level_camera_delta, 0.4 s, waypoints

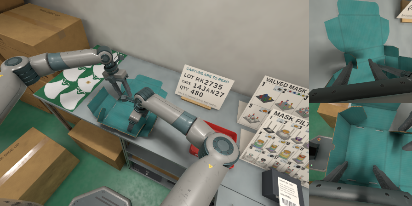R -66 733 413, -23 97 9, 36 0 93, 99. L -130 680 565, 29 95 -12, 88 -32 -35, 63. Base. Camera 750, 6 80 60, 100 -7 0

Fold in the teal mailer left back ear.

R501514501500500500501 L520535494499500500492 B500500500
